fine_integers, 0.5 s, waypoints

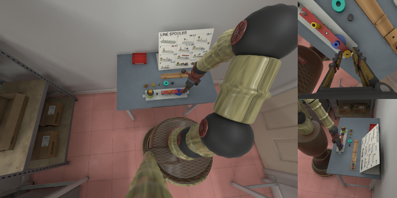R 421 -117 74, 1 0 -100, 76 -64 1, 35. Camera 32 188 900, 36 -2 -93, -4 -100 0
42090,-11727,7439,28459,13235,100,3464

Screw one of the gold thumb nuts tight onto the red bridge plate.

42127,-11760,7460,16277,26790,68,3465
